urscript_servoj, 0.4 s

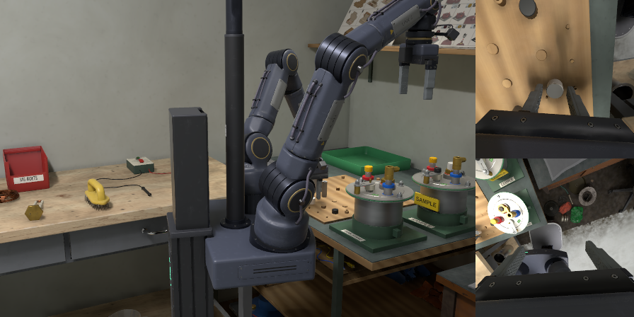R joints -18 17 16 59 -23 114 25, 413 -161 495, 0 0 -100, 0 -100 0, 110. L joints 21 27 -16 117 -21 27 -106, 343 396 37, 0 0 -100, -100 0 0, 43. Torso joints 565. Base. Camera -293 -1360 655, 19 95 -25, 98 -20 -1
servoj([-0.3118, 0.2971, 0.2739, 1.0273, -0.4083, 1.9963, 0.4439]) # right
rq_move(0) # right
servoj([0.3622, 0.4779, -0.2762, 2.0370, -0.3640, 0.4639, -1.8578]) # left
rq_move(155) # left
set_torso([0.565])
set_base([0.000, 0.000, 0.0000])

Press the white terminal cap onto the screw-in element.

servoj([0.3729, 0.5047, -0.2747, 2.0327, -0.3649, 0.4424, -1.8585]) # left
rq_move(247) # left
